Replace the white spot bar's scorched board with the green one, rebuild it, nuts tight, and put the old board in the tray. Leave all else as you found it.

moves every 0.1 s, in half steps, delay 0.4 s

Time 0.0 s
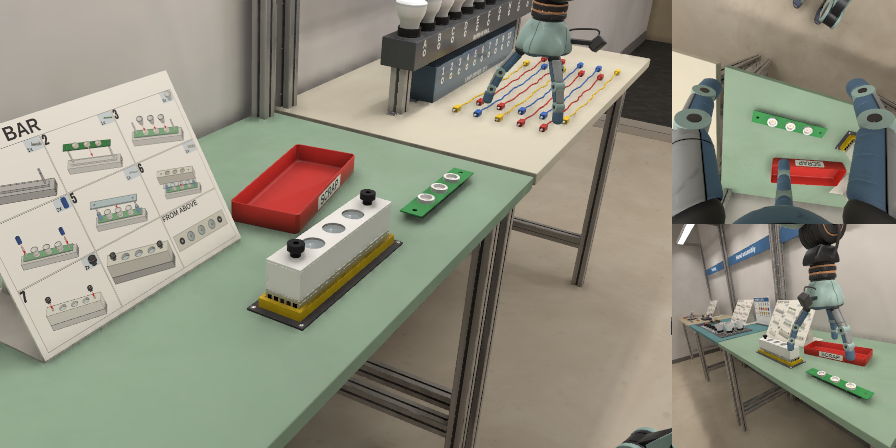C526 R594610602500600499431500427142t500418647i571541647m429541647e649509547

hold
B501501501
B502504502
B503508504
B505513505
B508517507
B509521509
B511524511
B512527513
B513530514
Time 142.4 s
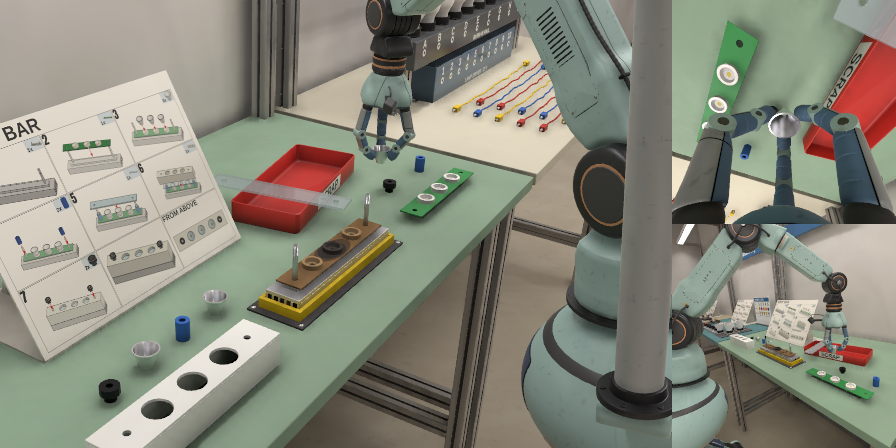C526 R528637605500600499413500550027t500479646i519511646m481511646e562530540

R504548521
R501528506
R498516499
R498512499
hold
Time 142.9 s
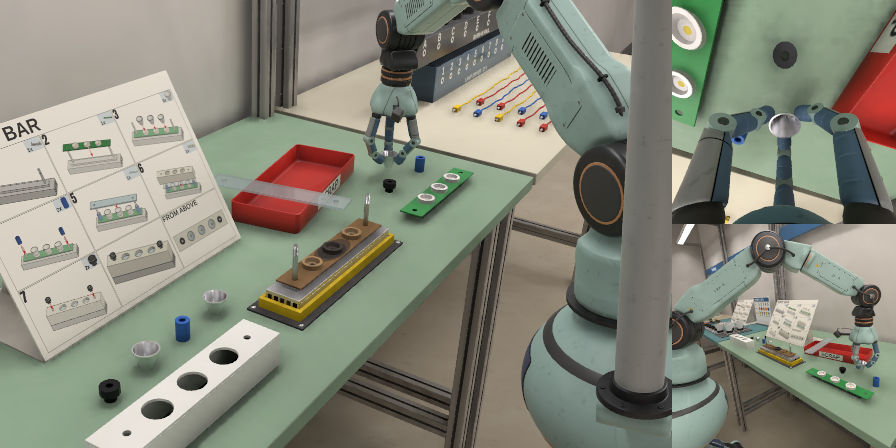C526 R534651629500600499413500550027t500479646i519511646m481511646e562549557

hold
Rm502498499
Rt500502499
Rt500502500
Rt500501500i499500500m501500500
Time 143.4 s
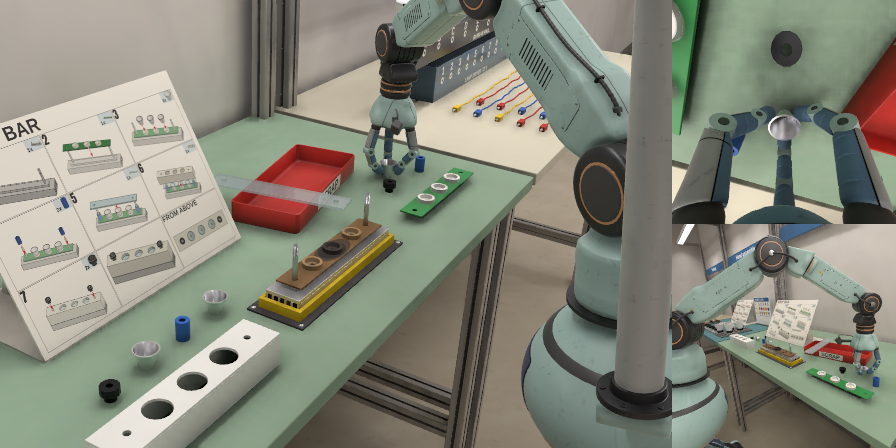C526 R534655629500600500413500550024t500480646i518510646m483511646e562551559

Rt500499500i501501500m499501500
Rt500496500i503502500m497502500
Rt500494500i505503500m495503500
Rt500489500i509505500m491505500
Ri507504501
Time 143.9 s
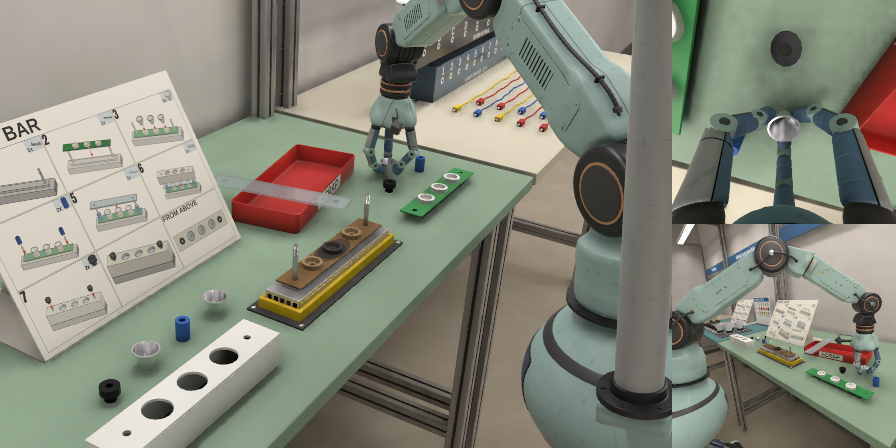C526 R534655629500600500413500550023t500481646i517510646m483510646e562551559

Ri506503501
Rt500498501m497501501
Rt500499501
hold
R500496500
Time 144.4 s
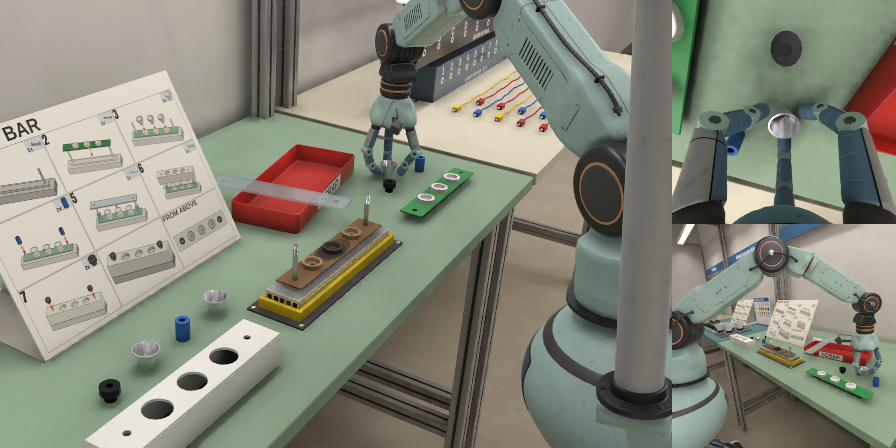C526 R534655629500600500413500550042t500471646i525515646m476515646e562551559

R500476500
R500454497t500495500i505503500m495503500
R495434486t500488500i511506500m489506500
R490426470
R480432437i507504500
R471446410
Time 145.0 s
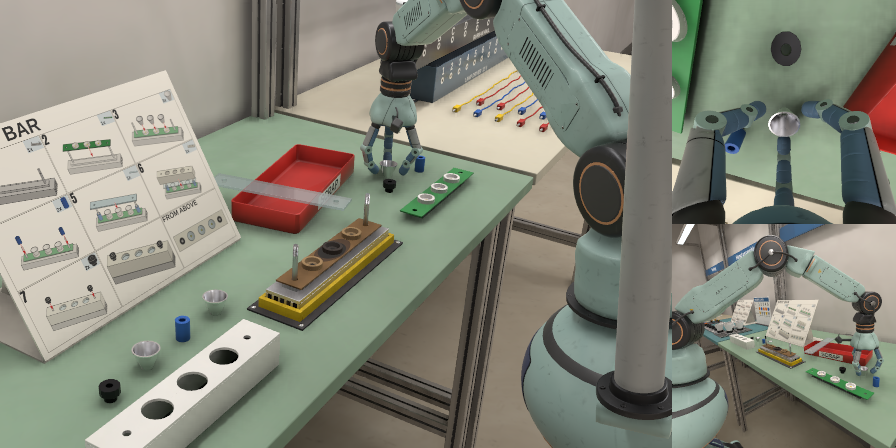C526 R533653629499600500413500550047t500468647i527516647m473516647e562550558

R466464393
R465478385
R463486384
R463488384
R463488384
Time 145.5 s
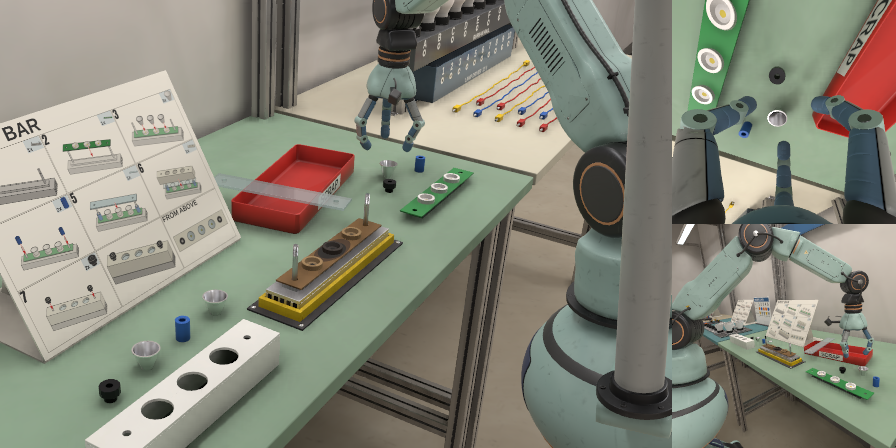C526 R530636617499600501413499550071t500456647i538522647m462522647e563535546

R463488384
R463488384
R463488384
R463486381
R463488384
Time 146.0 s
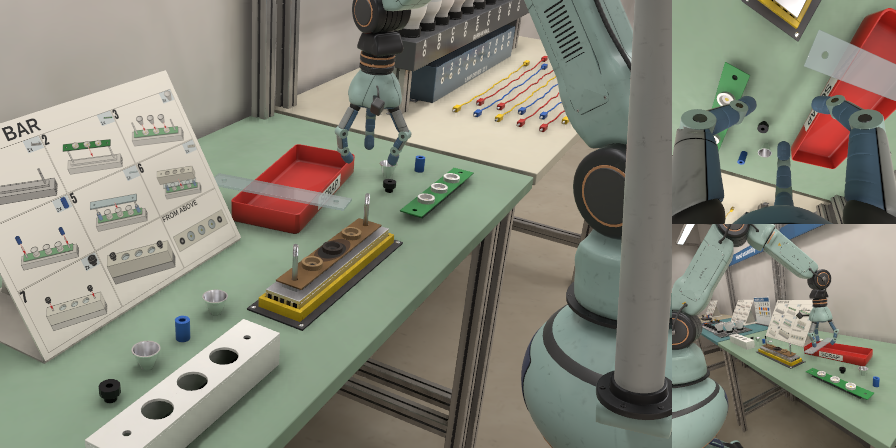C526 R520632586500600501413499550071t500456647i538522647m462522647e563521526

R463492384
R464498386
R467516399
R472536421
R484544452
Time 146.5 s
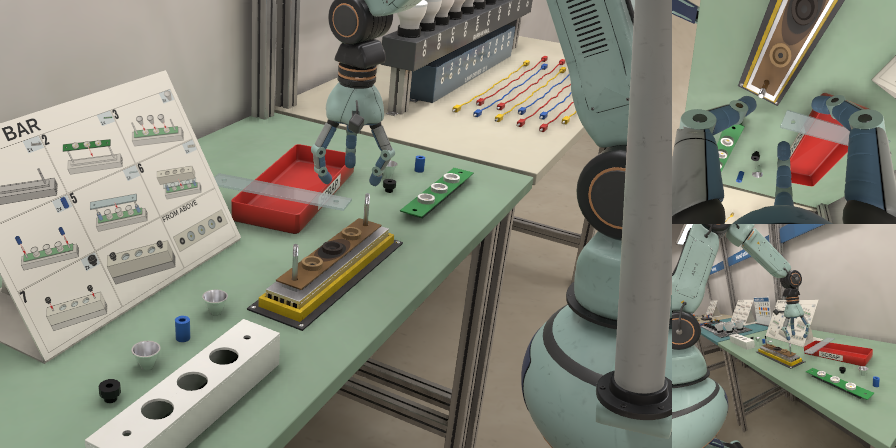C526 R511628554500600501413499550071t500456647i538522647m462522647e566514510

R491540478
R496522495
hold
hold
hold
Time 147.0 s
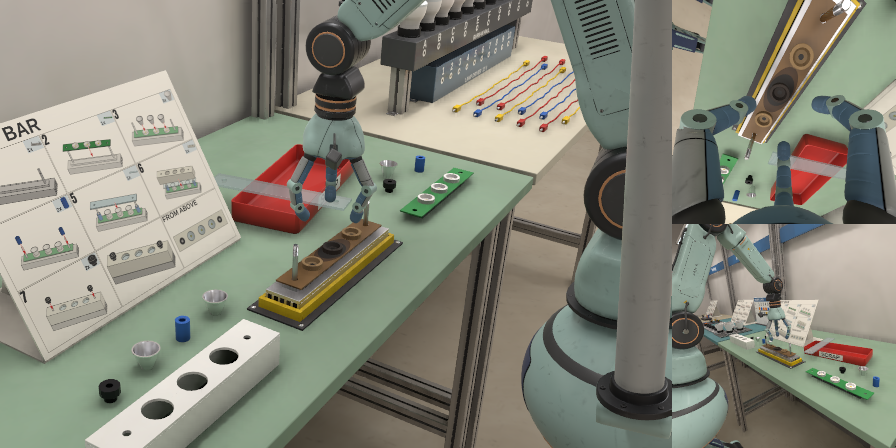C526 R504634530500600501413500550071t500456647i538522647m462522647e563514504

R500500500
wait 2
R500518500
R503536500
R500542500
R500540500
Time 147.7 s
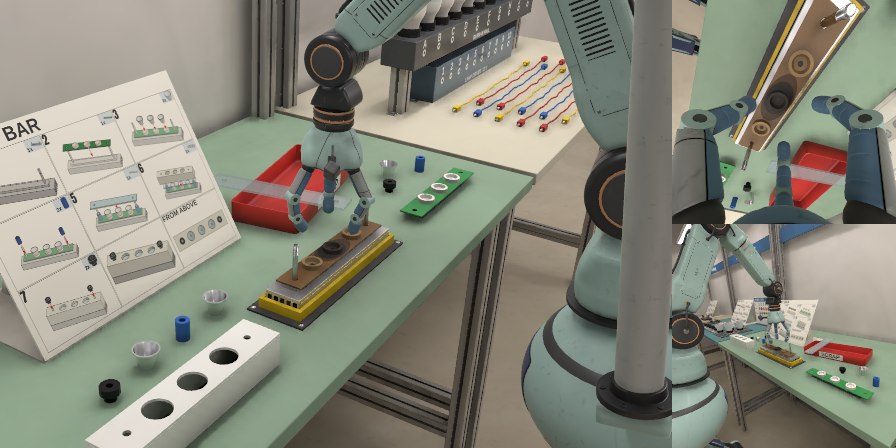C526 R503637530500600500413500550071t500456647i538522647m462522647e561515505

R500540500
R500536500
R500520500
hold
hold
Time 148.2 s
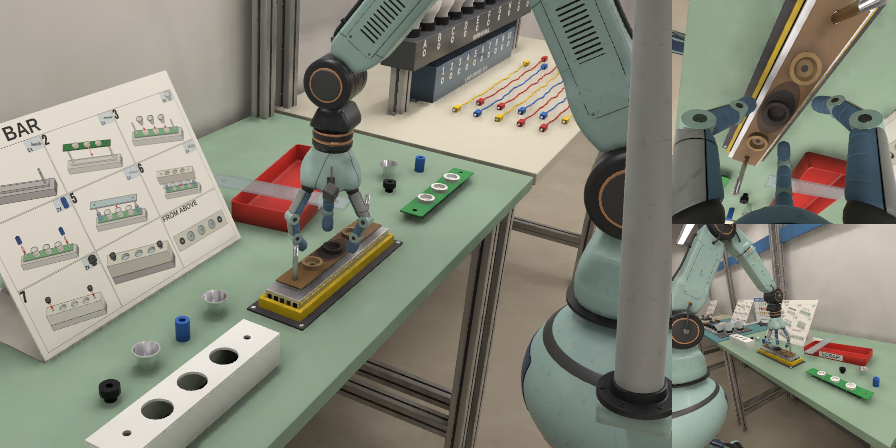C526 R503646530500600500413500550071t500456647i538522647m462522647e557518507

Rt500506500i495497500m505497500
Rt500512500i490494500m511494500
Rt500512500
Rt500501500i493496500m507496500
Rt500503498i498498499m502498499
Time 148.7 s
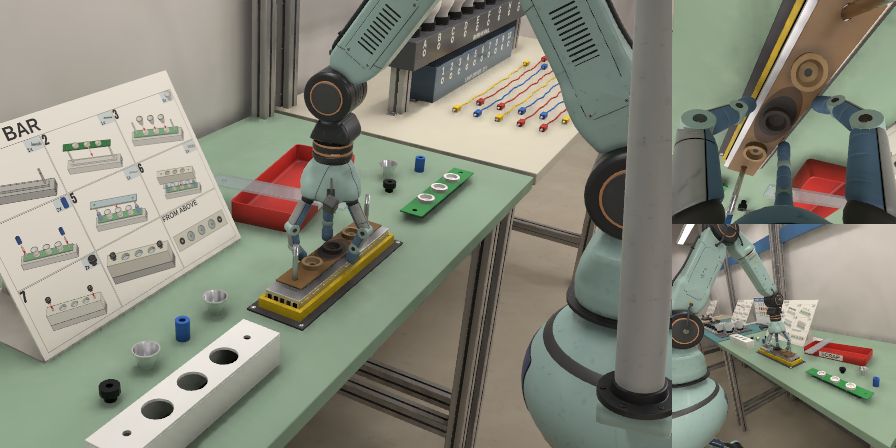C526 R503649530500600500413500550071t500456647i538522646m462522647e554519508

Rt500507497i494495498m505496498
Rt500509497m505496498
Rt500511498i493494498m507494498
Rt500510498m506494498
Rt500509498i494493498
Rm505493498
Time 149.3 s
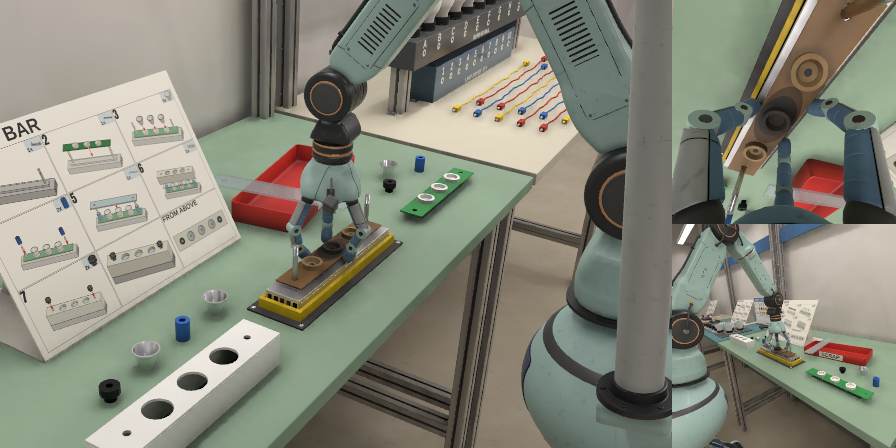C526 R503650530500600500413500550057t500463646i531519646m469519646e554519508

R500500500
R500486500
R500470500i496493499m503493499
R500460500
R500458500
R500458500500502500500
R500460500i498493499
R500460500
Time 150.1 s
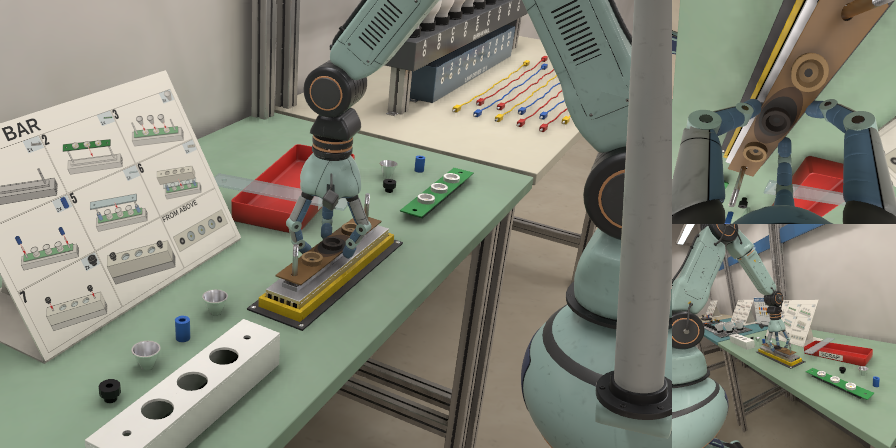C526 R503647530500600500413500550055t500463647i530519646m470518646e556518508

R500458503500498500500
R497454518500486500500
R494454538500470500500i498493499m502493499
R486470567500454497500
R481486594501440498500
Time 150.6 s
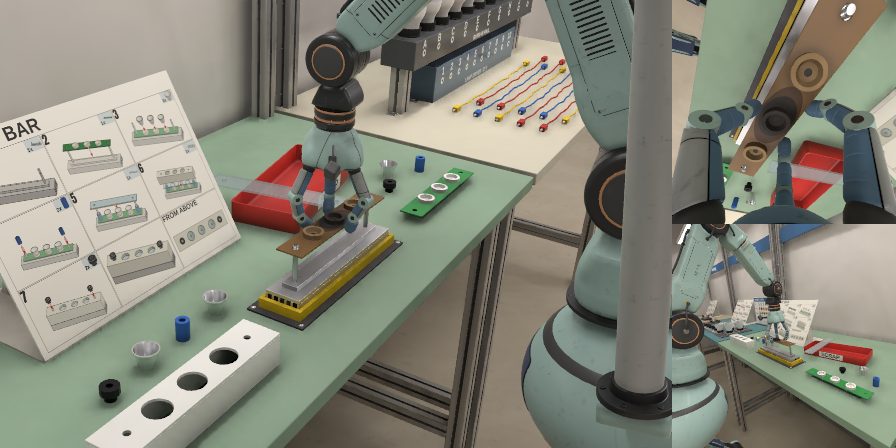C526 R503636530500600500414500551056t500463647i530518646m470518646e562514505

R478504604500434500500
R480512605500432500500
R481516604501434498500
R478516604503434500500
R478516604502434501500
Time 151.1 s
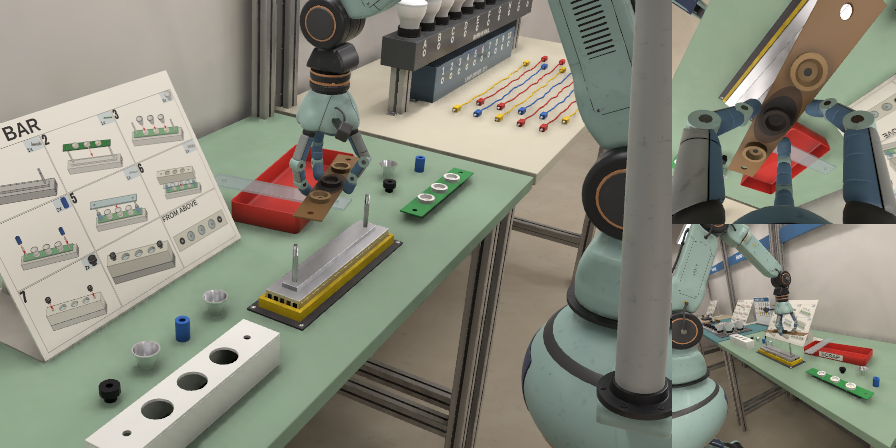C526 R501627543500600500402500520056t500462647i531518646m470518646e563515508

R481516604502434501500
R480518605503432500500
R478524601503434500500
R479536593502434501500
R484550581502436501500
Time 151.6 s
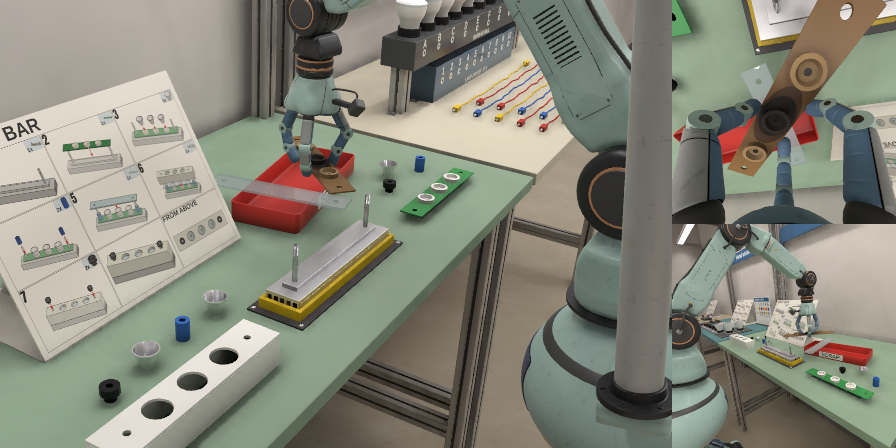C526 R495630571500600499409500459056t500462647i531518646m470518646e553525523

R489558557503446500500
R494558531503462500500
R496544509502480501500
R499528502
R501514498
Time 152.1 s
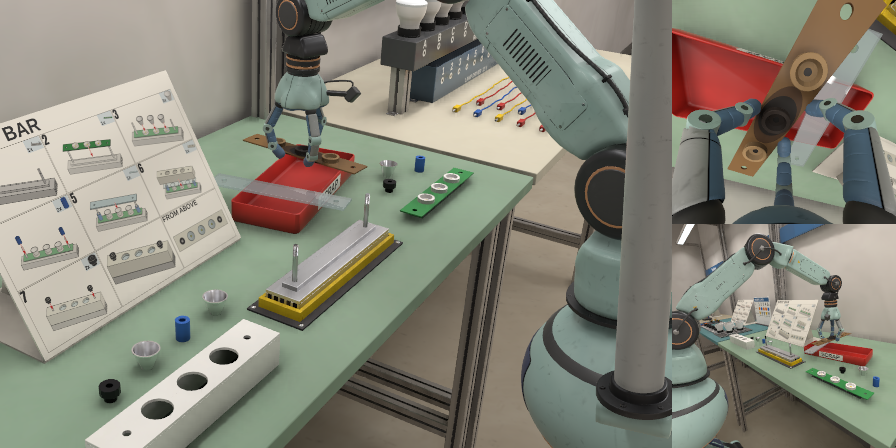C526 R489638597500600499450499413056t500462647i531518646m470518646e544543539

hold
R498500499
hold
hold
hold
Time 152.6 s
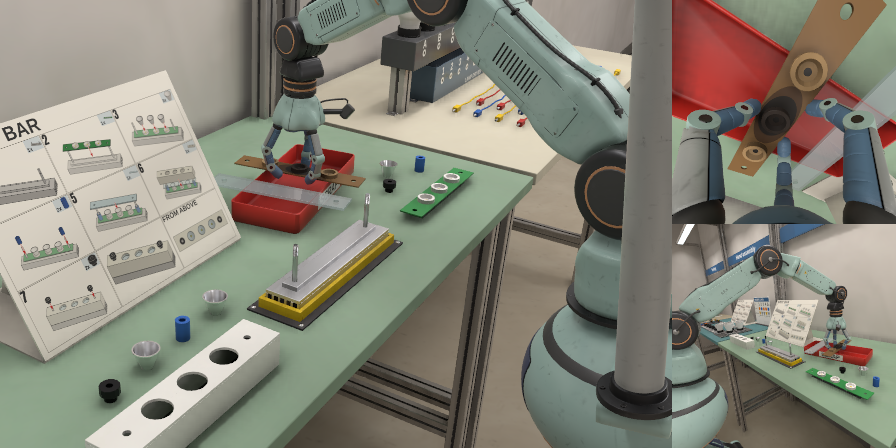C526 R489649601500600499466499406056t500462647i531518646m470518646e542550543

R500502500
R500506500
R500508500
R500510500
R500498500
hold
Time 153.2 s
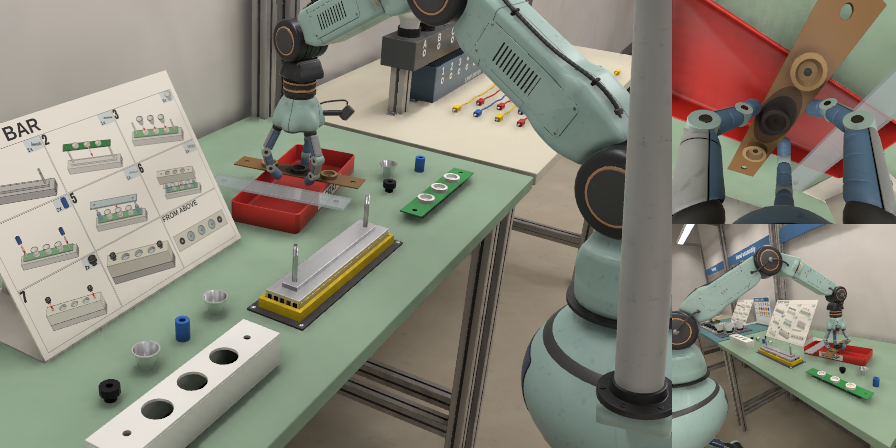C526 R488649601500600500466500406056t500462647i531518646m470518646e542550543

Ri493496498m507496498
hold
R500500500
hold
Rt500506499i498496499m502496499
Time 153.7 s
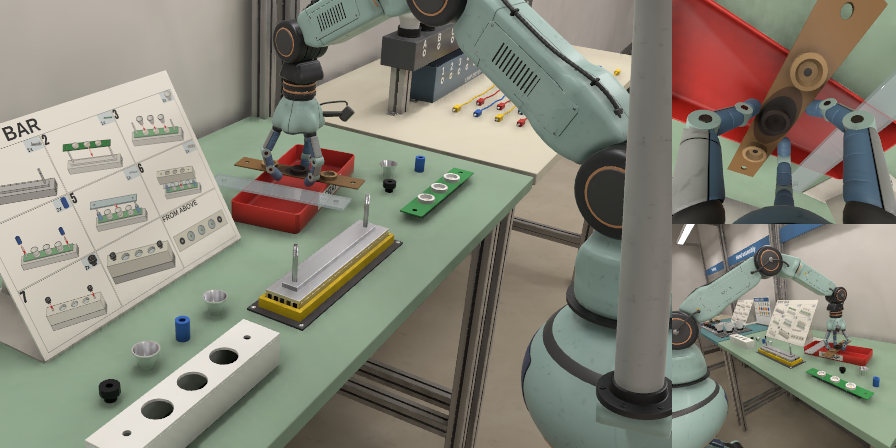C526 R488650601500600500466500406056t500462647i530518646m470518646e542550543

R500500500500498500500t500501500i500499500m500499500
Rt500498500i502501500m498501500
Rt500496500i504502500m496502500
Rt500494499i507503500m493504500
Rt500494500i509503501m491503501
Rt500497500m493502501
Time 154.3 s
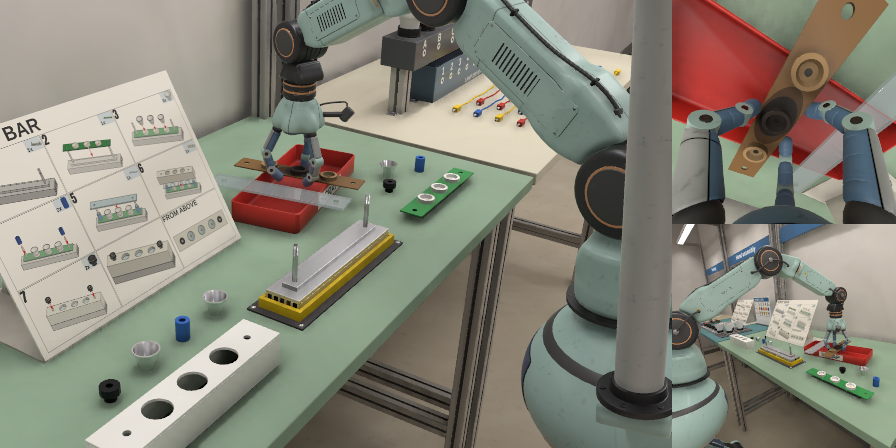C526 R488650601500600500467500406054t500462647i528519646m472519646e542551543

hold
Ri501500500
R500492500m499500500
R500470500i500499500
R509452502500508500500
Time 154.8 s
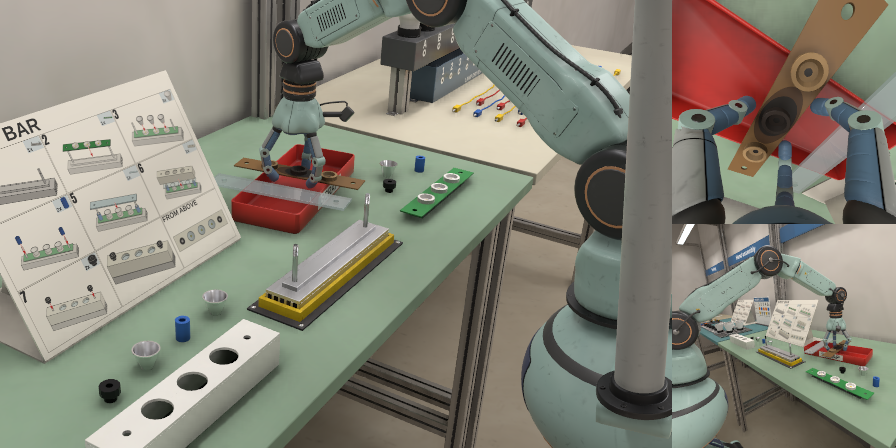C526 R488650601500600500467500406070t500455647i536522647m464522646e542551543

R535452504500524500500
R566462505500544500500
R600478508500568500500
R621490512500586500500
R630496514500592500500
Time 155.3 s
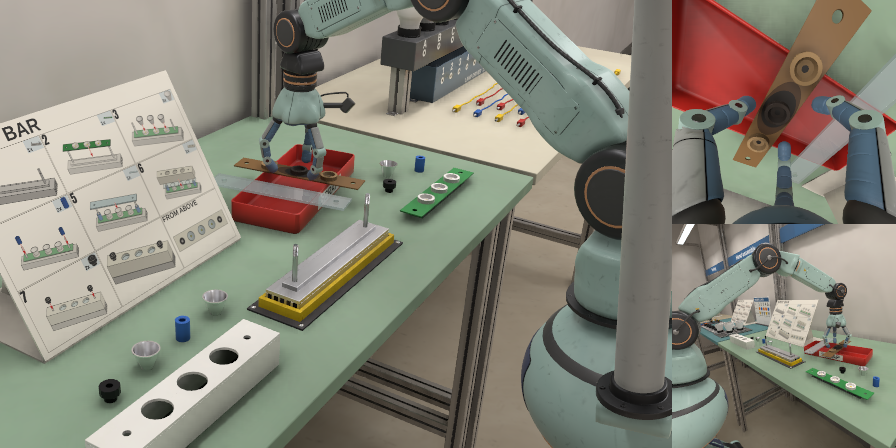C526 R489644602500600500465500406072t500456647i538522647m462522647e543548542

R630498514500592500500
R633500514498594499500
R627504512498592499500
R623510511500592497500
R603514511500586497500
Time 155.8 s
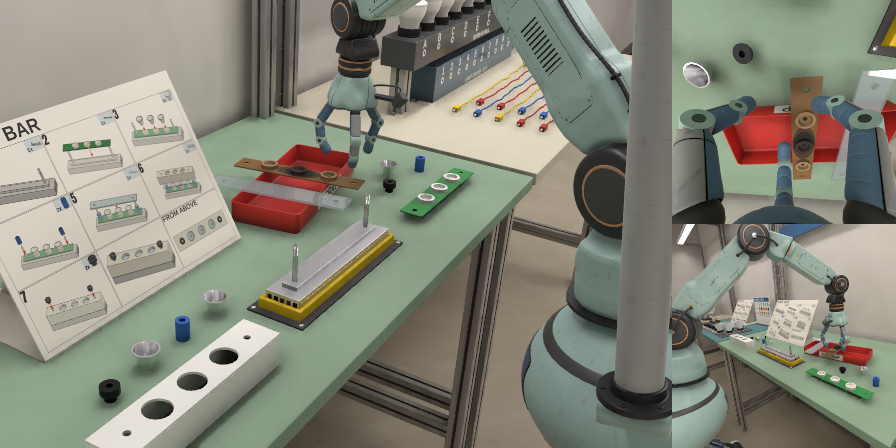C526 R516638604499600500416500446072t500456647i538522647m462522647e557534540

R568522507500570500500
R536524502500548500500
R514514501500522497500
R504506501500506497500
hold
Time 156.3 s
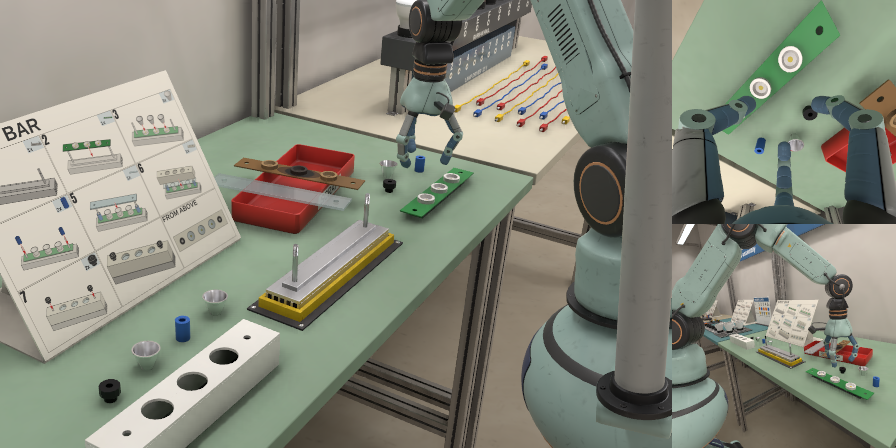C526 R549640608500600500404500529072t500456647i538522647m462522647e570527540

hold
hold
R502516494
R503532490
R503540492500502500500
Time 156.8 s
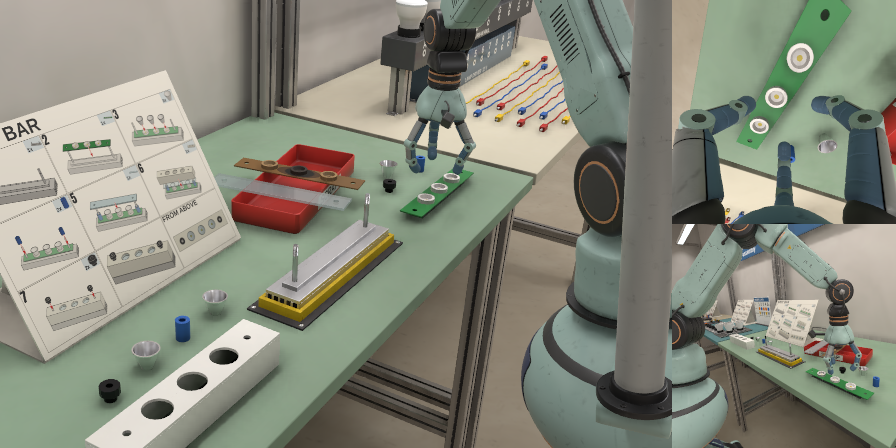C526 R554644608500600500413500550072t500456647i538522647m462522647e571528542

R502542494
R501540496
R500532500
R500520500
hold
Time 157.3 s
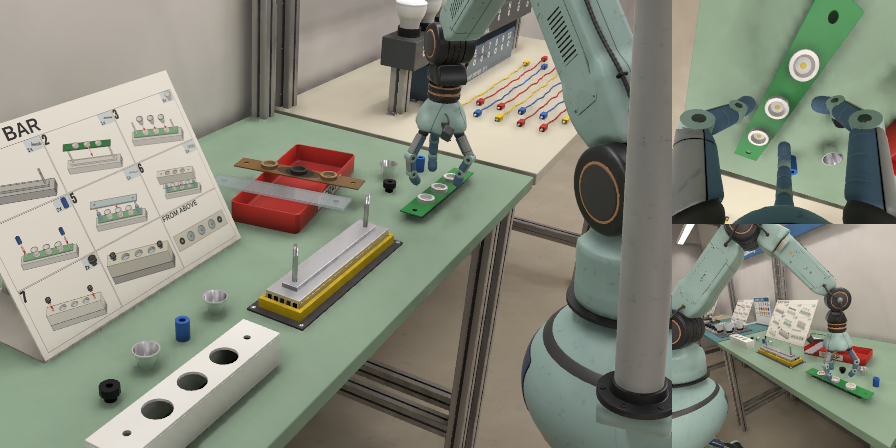C526 R554650607501600500414501550072t500456647i538522647m462522647e571529544

hold
Rt500506500i495497500m505497500
Rt500512500i490494500m510494500
Rt500512500i489494500m510494500
Rt500501500i498499500m502499500
Rt500503498i497497498m503497498
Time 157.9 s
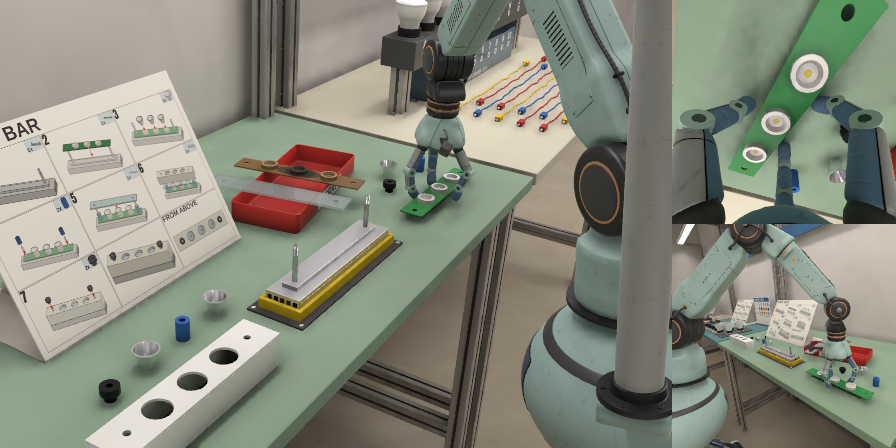C526 R554656606501600500414501550072t500456647i538522647m462522647e570532547

Rt500507497i495494497m505495497
hold
Rt500510498i494494498m506494498
Ri495494499m505494499
Rt500509498m504494499
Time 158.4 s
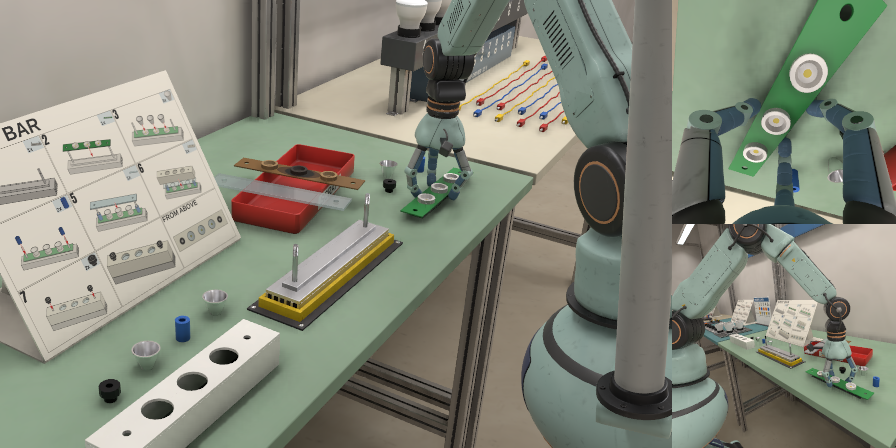C526 R554656606501600500414501550058t500462647i531519647m469520647e570532547

Ri496493498
R500496500
R500486500
R500470500
R498442496i497493499m503493499
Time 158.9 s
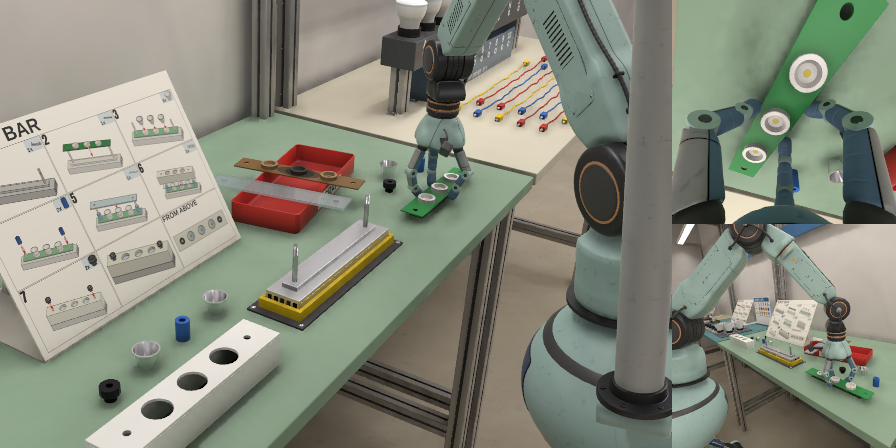C526 R554656606501600500414501550054t500462646i529518646m471518646e570532547

R493418490
R478414466
R459424441
R444444419
R435466405i498493499m502493499
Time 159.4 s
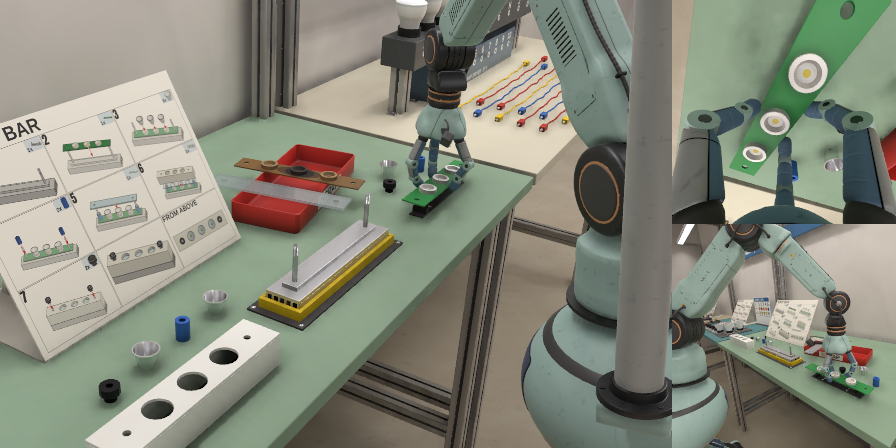C526 R554649606500600500414500550054t500462646i528517645m471518646e571529543

R434482402499500502500
R433486401
R431488396
R431488396
R431488399
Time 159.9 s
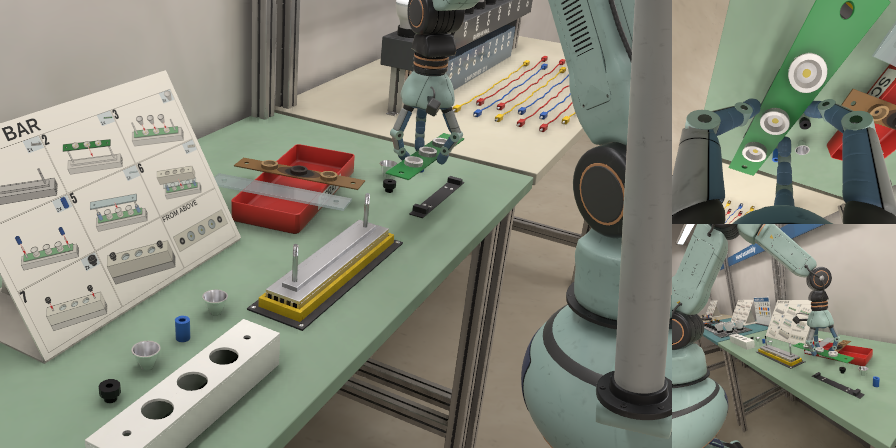C526 R543632589501600501414500550054t500462646i529517646m471518646e571518525

R433488401
R431488399
R433490401
R433498401
R438508407499502502500
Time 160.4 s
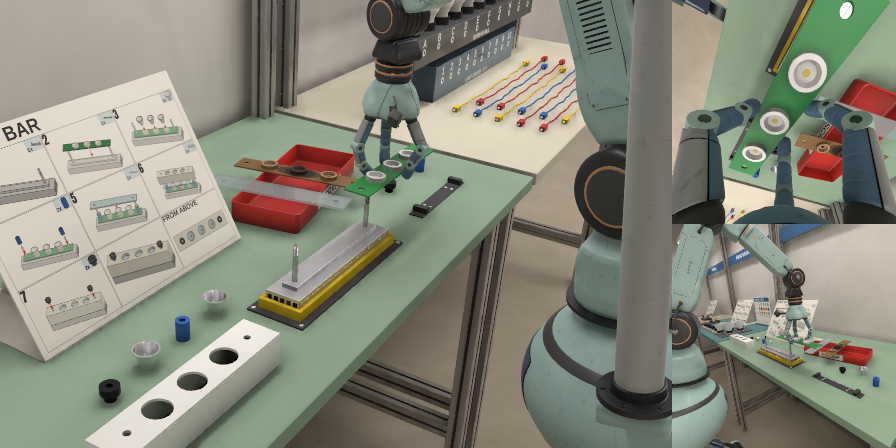C526 R525628562501600501414500550054t500462646i529517646m471517646e571512511

R452526431
R468538456
R486534479
R495520494
R500510500
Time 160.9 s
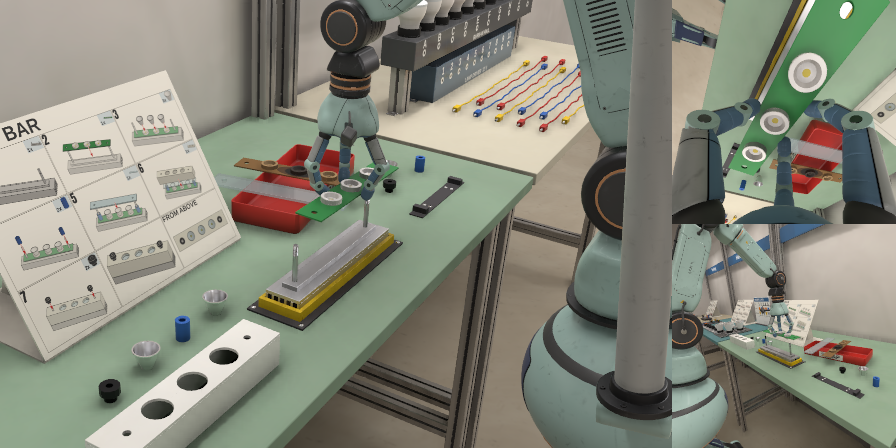C526 R507627535501600501414500551054t500462646i529517646m471517646e568511503

hold
hold
hold
hold
hold
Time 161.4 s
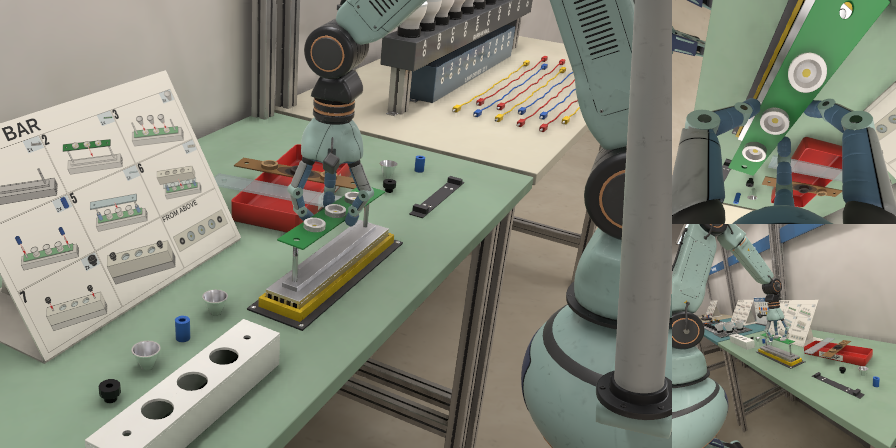C526 R503634529500600501414500551054t500462646i529517646m471517646e563514504

R497500500501500498500
R497504500504500498500
R500506500
R500508500500500500500
R500510500
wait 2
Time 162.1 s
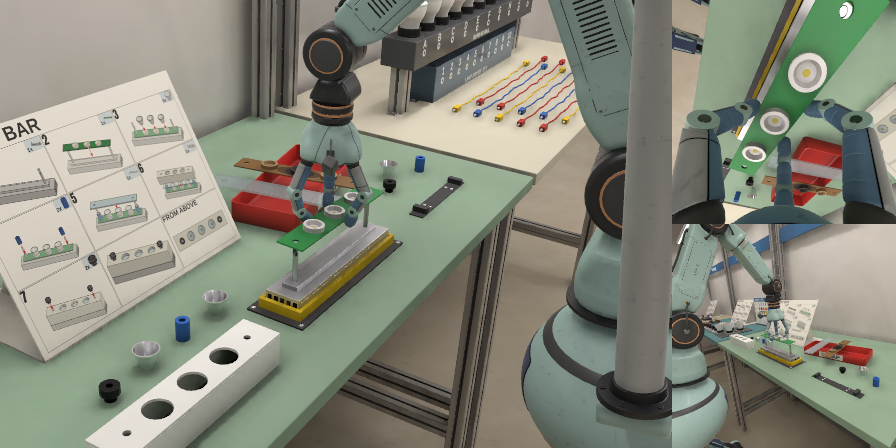C526 R503635530501600502414500551054t500462646i529517646m471517646e563514504

R500500500
hold
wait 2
R500504500
R500510500
R500514500
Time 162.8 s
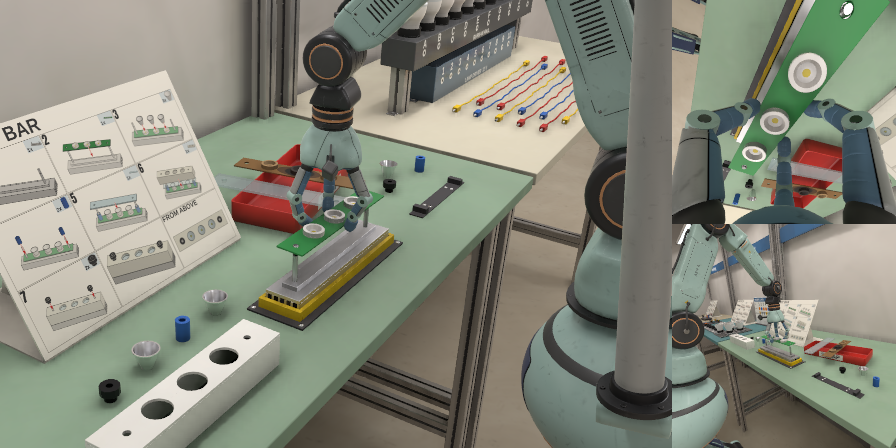C526 R503636530501600502414500551054t500462646i529517646m471517646e562514505

R500512500
R500512500
R501512498
hold
hold
hold
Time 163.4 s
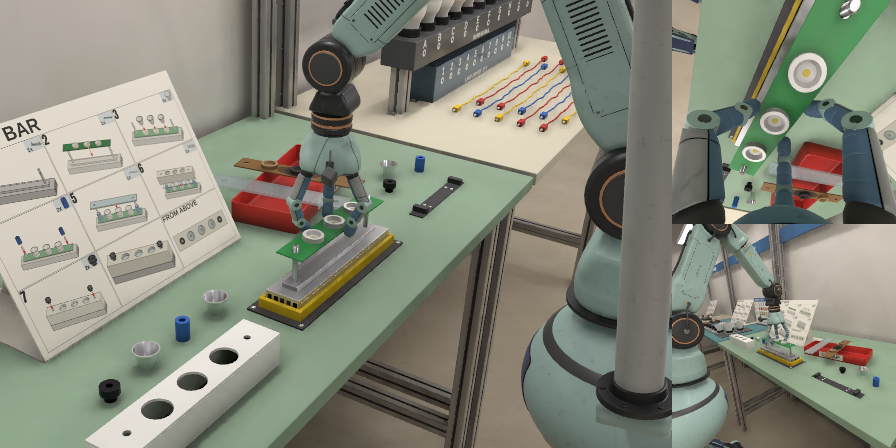C526 R503639530501600502414500551054t500462646i529517646m471517646e560515505

R500502500
R500506500
R500510500
R500510500
R500508500
R500510500
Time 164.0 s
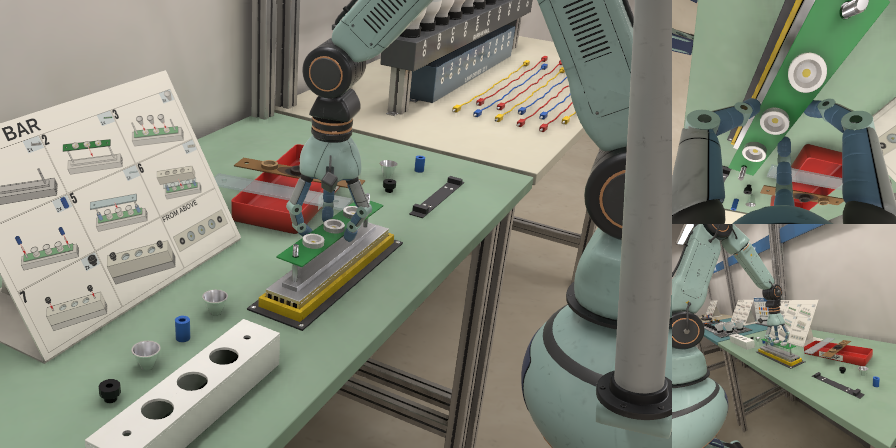C526 R503640530501600502414500551054t500462646i529517646m471517646e559516506

R500510500
R500510500
R500510500
R500510500
R500510500
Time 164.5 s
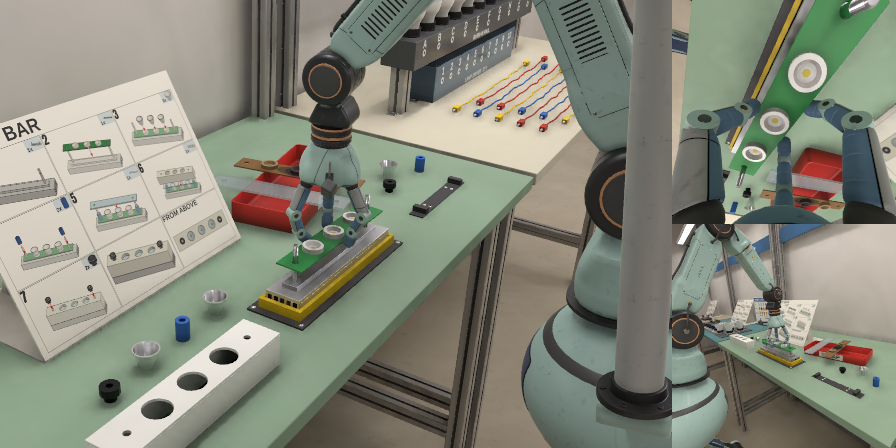C526 R503643530501600502414500551054t500462646i529517646m471517646e557517506

R500510500
R500508500
R500508500
R500510500
R500510500
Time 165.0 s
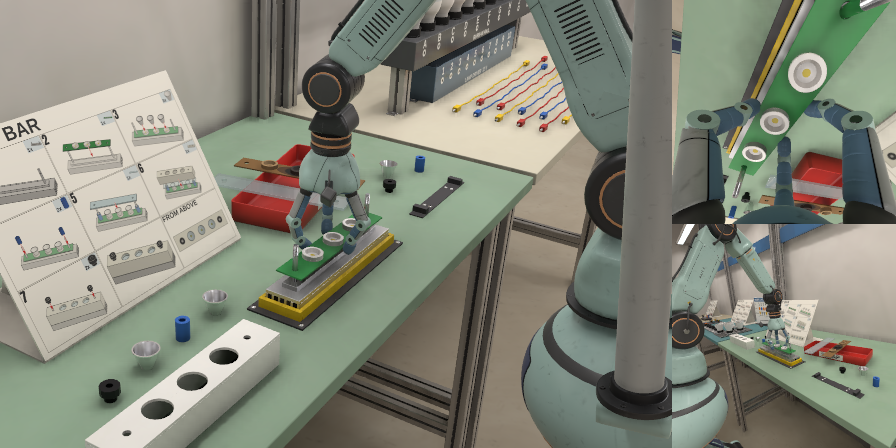C526 R503646530501600502414500551054t500462646i529517646m471517646e555518507

R500510500
R500510500
R500508500
R500498500
hold
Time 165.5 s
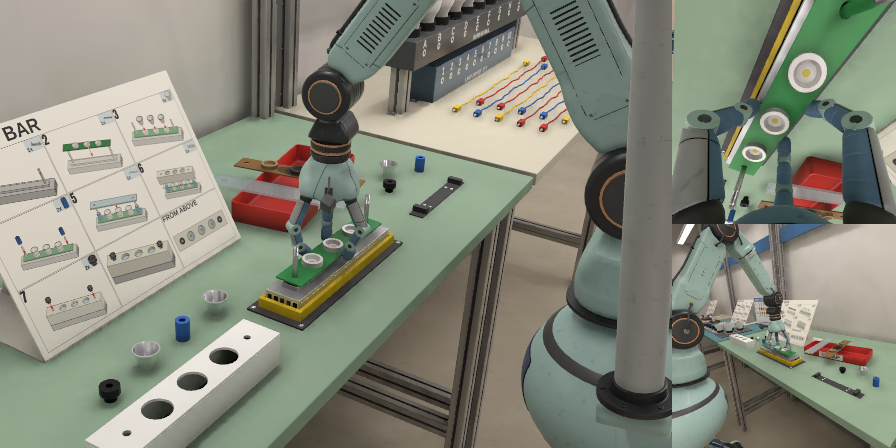C526 R503649530501600502414500551054t500462646i529517646m471517646e554519508

hold
R500500500
hold
hold
Rt500506499i499497500m501497500
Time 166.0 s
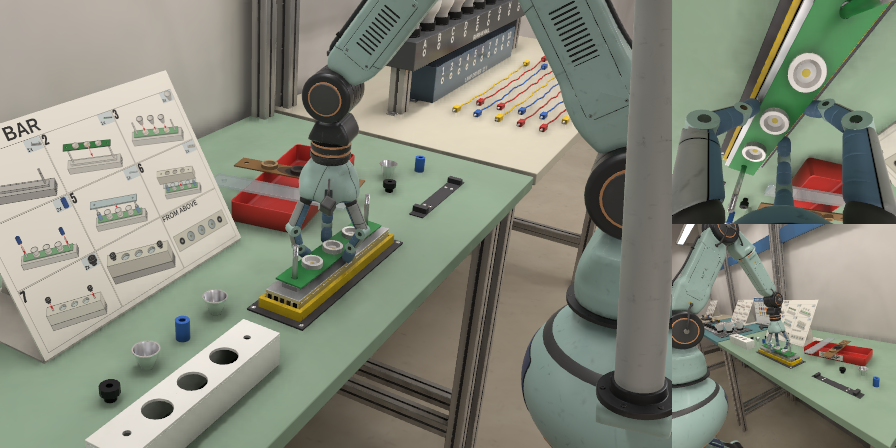C526 R503649530501600502414500551054t500462647i529517646m471517646e553519508

R500500500500498500500t500501500i500499500m500499500
Rt500498500i502501500m498501500
R500500500500500500500t500496500i504502500m497502500
Rt500494500i509504500m492504500
Rt500494500i510505500m493504500
Rt500498500i509505500
Rt500501500i507504500
R500498500
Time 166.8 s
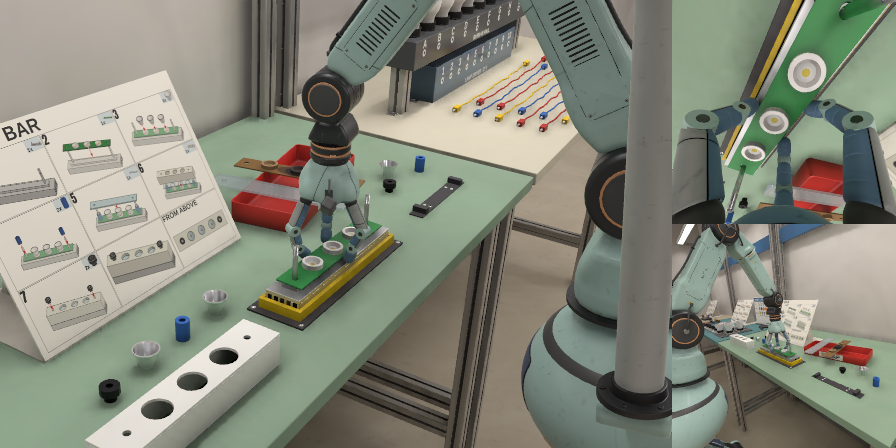C526 R503649530501600502414500550058t500459647i530518646m469518646e553519508

R500478500i500500501
R500454503t500506500i495497501m505497501
R504430511t500512499i490494500m510494500
R509420524t500511500i490494500
R519430555t500505500i490495500m505497500
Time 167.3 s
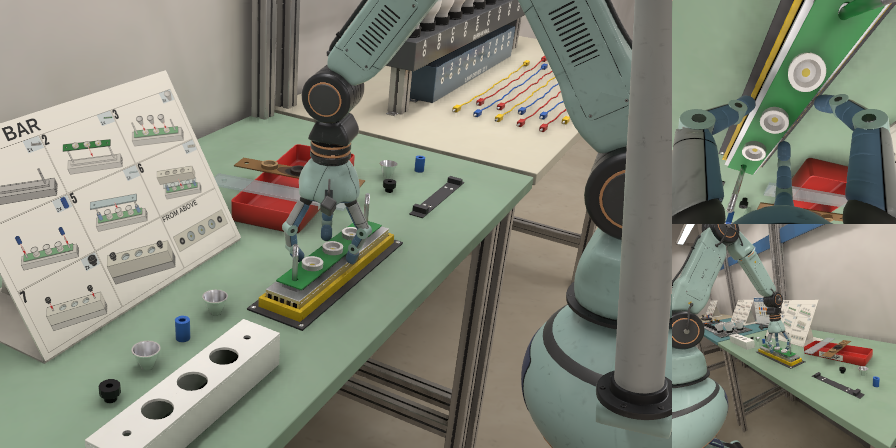C526 R503649530501600502414500551074t500455647i541524646m462522646e554519508

R527448586t500503500i495498500m503498500
R534474607t500501500i499500500m501499500
R536494618t500505499i496498499m506497499
R537506619t500501500i498499500m501500500
R539508620501502498500
